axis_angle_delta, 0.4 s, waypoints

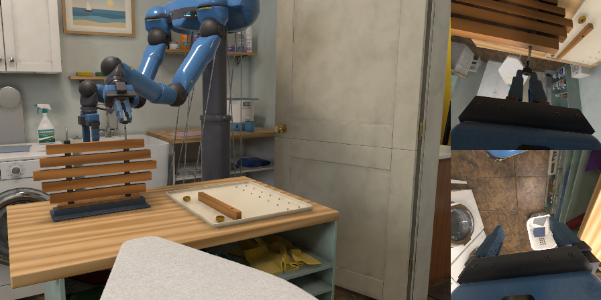R 562 -19 1002, 0 0 -100, 7 100 0, 94. L 649 447 1138, 16 65 -74, -97 23 0, 16. Base. Camera 1295 1641 1245, -66 -73 -16, -74 67 0

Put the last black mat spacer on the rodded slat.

right position: 0.0 0.1 0.0; rotation: -0.07 -0.10 0.99 0.8
left position: 0.0 0.0 -3.0; rotation: 0.09 -0.21 0.97 0.4; gripper: 0.0
base: 0.0 0.0 0.0
